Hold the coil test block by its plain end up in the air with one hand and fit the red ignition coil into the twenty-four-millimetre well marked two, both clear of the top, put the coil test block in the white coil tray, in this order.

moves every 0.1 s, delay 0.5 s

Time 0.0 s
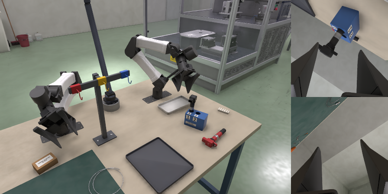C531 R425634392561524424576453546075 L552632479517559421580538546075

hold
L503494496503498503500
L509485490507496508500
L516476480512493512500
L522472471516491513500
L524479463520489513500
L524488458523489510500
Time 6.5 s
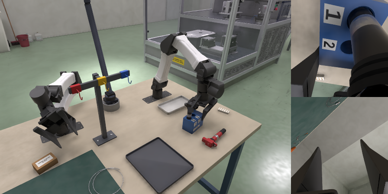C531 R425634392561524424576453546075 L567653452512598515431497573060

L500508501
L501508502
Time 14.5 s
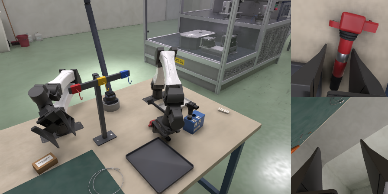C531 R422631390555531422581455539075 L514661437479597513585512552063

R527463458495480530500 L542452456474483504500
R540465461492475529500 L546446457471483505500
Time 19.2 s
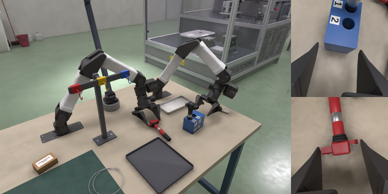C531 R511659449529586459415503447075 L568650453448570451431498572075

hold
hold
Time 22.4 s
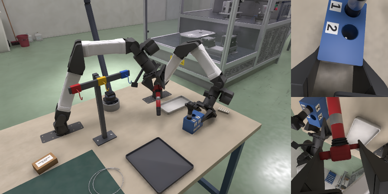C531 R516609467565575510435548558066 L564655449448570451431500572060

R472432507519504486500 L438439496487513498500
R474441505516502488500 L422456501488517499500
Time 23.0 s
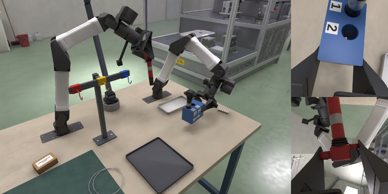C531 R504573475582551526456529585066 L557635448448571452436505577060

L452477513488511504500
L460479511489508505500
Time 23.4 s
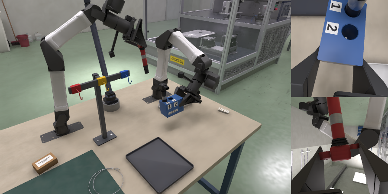C531 R497563476585543530459520589066 L531632454445575463459514590060

hold
hold
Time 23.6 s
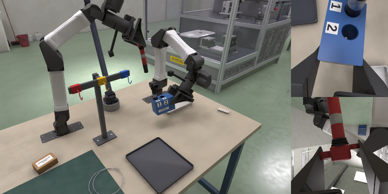C531 R497563476585543530459520589066 L523632458445577467468518593060

hold
R503487498502499492500
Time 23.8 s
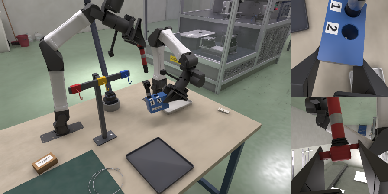C531 R497563476585543530459520589066 L517633461445578469475520595060

R507495496501498491500
R509503496500498491500
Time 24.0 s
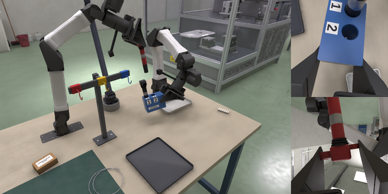C531 R497563476585543530459520589066 L516633462445578470477521595060

R509505495501499492500
R509506495
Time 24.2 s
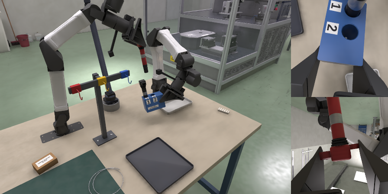C531 R497563476585543530459520589066 L515633462445578470477521595060

R508506495
R508506495502499492500
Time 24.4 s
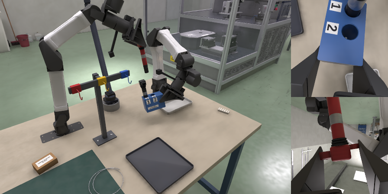C531 R498565475586541530459521589066 L515633462445578470477521595060

R507505496
R508504496
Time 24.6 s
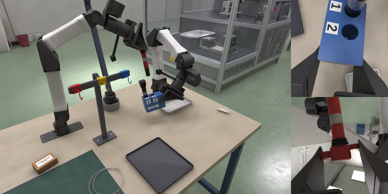C531 R500570475586541531458522588066 L515633462445578470477521595060

R508504496
R508501496
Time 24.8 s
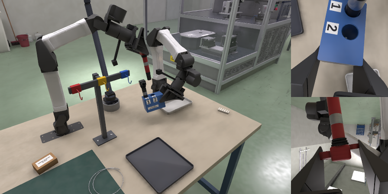C531 R501575474586541531458522588066 L515633462445578470477521595060

R507497496
R506490497
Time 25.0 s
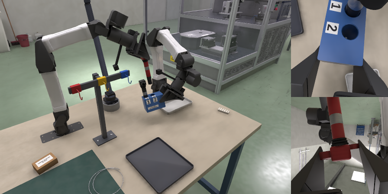C531 R502580473586541531458522588066 L515633462445578470477521595060

hold
hold
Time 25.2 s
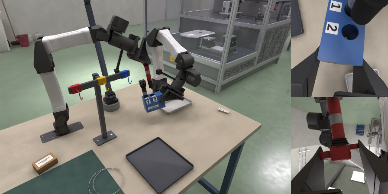C531 R503584472586541531458522588066 L515633462445578470477521595060

hold
R502480501502500492500
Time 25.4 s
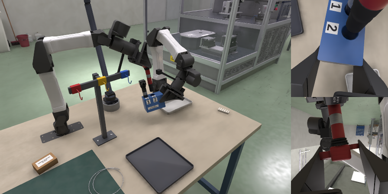C531 R504588472586541531457522588066 L515633462445578470477521595060

R502481502502501492500
R502482502
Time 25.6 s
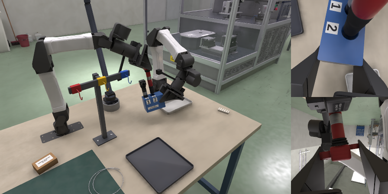C531 R504589471586541531458522588066 L515633462445578470477521595060

R503482502
R503482502
R503481501
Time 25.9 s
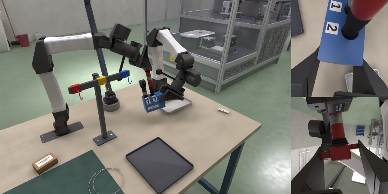C531 R504590471586541531457522588066 L515633462445578470477521595060

R503482501
R504483500
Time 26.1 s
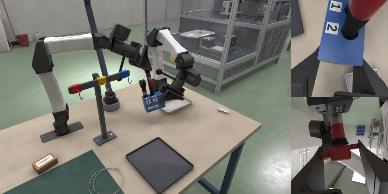C531 R504590471586541530458522588066 L515633462445578470477521595060

R504484500502499492500
R504485501
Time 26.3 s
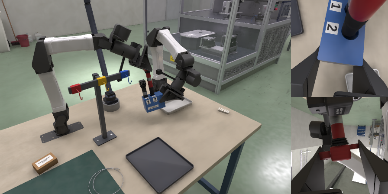C531 R504591471586541530458522588066 L515633462445578470477521595060

R505486500502499492500
R505487498
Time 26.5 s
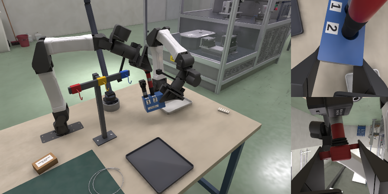C531 R504591471586541530459522588066 L515633462445578470477521595060

hold
hold
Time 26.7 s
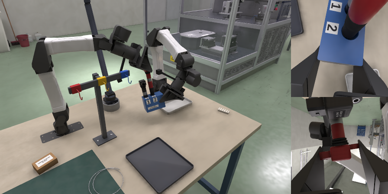C531 R505592471586541530458522588066 L515633462445578470477521595060

hold
R506490499501500493500 L488475493
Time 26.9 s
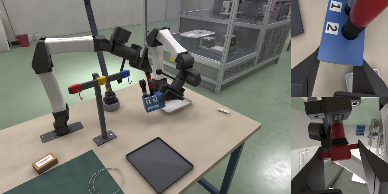C531 R505593471586541531458522588066 L515633462445578470477521595060

R509502498501500494500 L487474494492499511500
R510512497501501496500 L487474494
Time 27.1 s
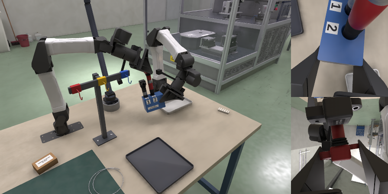C531 R505594471586541531458522588066 L515633462445578470477521595060

R511517496500501497500 L486472494492499512500
R506527494498502502500 L483467494491499516500
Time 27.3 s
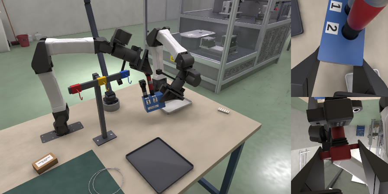C531 R505594471586541531458522588066 L515633462445578470477521595060

R498540490495502510500 L479459494490498520500
R487562483492504519500 L473448495489498526500
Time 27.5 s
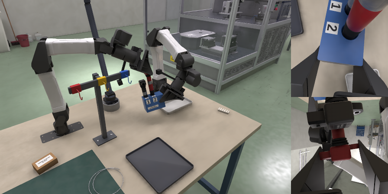C531 R505598471585542531458522588066 L515633462445578470478521595060

R476587475488505529500 L468436495488497532500
R463608467485507537500 L464426496487496537500
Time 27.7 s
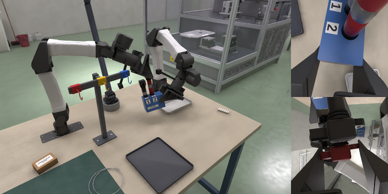C531 R507602470586542530458522588066 L515633463445578470478521595060

R451624459482508545500 L462417496486496541500
R440638453479509552500 L460409496485496545500
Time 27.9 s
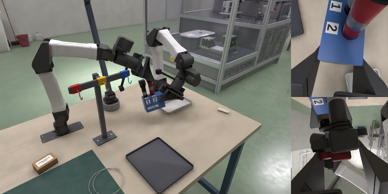C531 R507604470586543530458523588066 L515633463445578470478522595060

R430649448477509557500 L458402497484495548500
R424649445476510559500 L457398497484495550500
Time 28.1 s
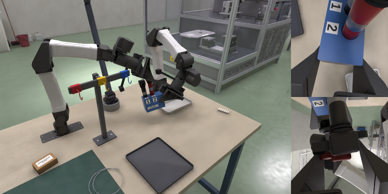C531 R507605470585544529458522588066 L515632463444577470478521595060

R420650443475510561500 L456396497484495551500
R420646444475510561500 L457395497483495551500
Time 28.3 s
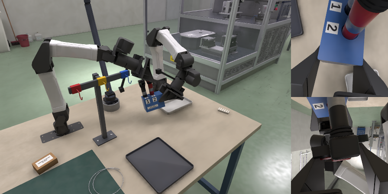C531 R506607470585544529458522588066 L514632462444577469477521595060

hold
hold
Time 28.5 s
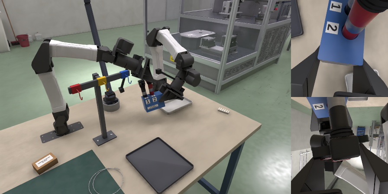C531 R506609470584546529457522588066 L514632462444577469477522595060

R423640446477511559500 L457397498
R438624453480510550500 L460407497485496545500
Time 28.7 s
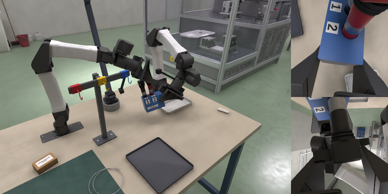C531 R506611469583547529457522587066 L514632462443576469477521595060

R454605462484508540500 L463419497486497539500
R470583470488507530500 L468432496487498533500
R483560479492505521500 L472443495488498527500
R495536487496504512500 L477455495490499521500
R505511495499502502500 L482467494491499515500
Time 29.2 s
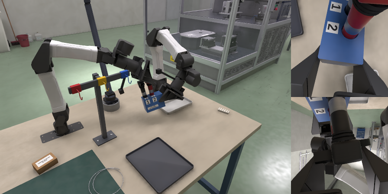C531 R506611469583547529457522587066 L514632462444577469477521595060

R510484501503500493500 L488476493492500510500
R515461507506499485500 L493485493493500505500
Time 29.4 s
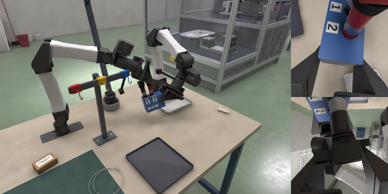C531 R506610469584545530457523587066 L515633463445577469477521595060

R516445510508498480500 L497491493494500502500
R517434512509497476500 L499495493495500500500
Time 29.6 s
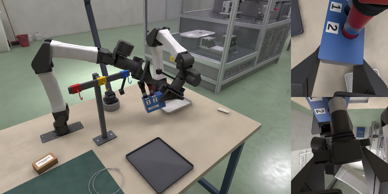C531 R507608469585543530458523588066 L515633463445578470477521595060

R518431511509497475500 L500495493
R517434510509497476500 L499494493
R516448508507498481500 L495490493494500503500
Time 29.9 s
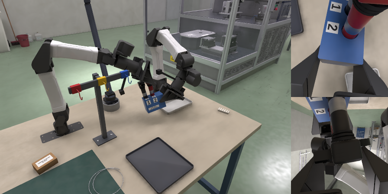C531 R507607469586542530458523588066 L516634463446579470477521595060

R514464506505499486500 L491484493493500506500
R512475504504500490500 L489479494493500509500
R511484502503500493500 L487476494492500510500
R510485502 L487475493492500510500
R510485502
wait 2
R509489501502500495510
R507490501502501496500
R499480501502501497500 L486474493491500511500
R489467504 L486471493491500512500
R478463513501496497500 L486470493491504510500
R472464522501491496500 L487469494490509506500
